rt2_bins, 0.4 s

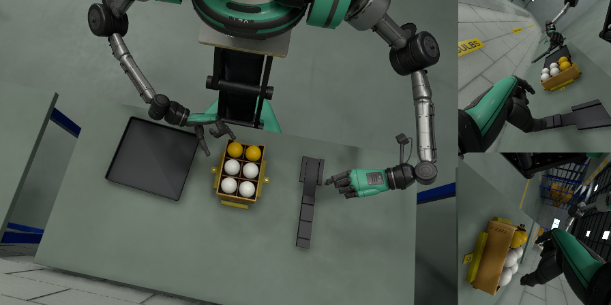R 352 -12 1002, 62 62 -47, -71 70 -1, 57, tips 15 -2 125, 15 96 126, 6 44 74, -10 40 66, -22 39 59. L 413 363 1034, 11 -36 -93, -23 90 -38, 43, tips 15 -7 124, 15 -86 126, 7 -44 74, -10 -40 66, -21 -39 59. Base. Camera 651 85 1941, -28 -6 -96, -20 98 -1

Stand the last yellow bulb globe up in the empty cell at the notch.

0 158 66 156 128 128 128 99 128 128 128 128 128 128 128 128 128 128 128 128 128 128 128 128 128 128 128 128 128 141 128 128 128 128 128 128 128 128 128 128 128 128 128 128 128 128 128 128
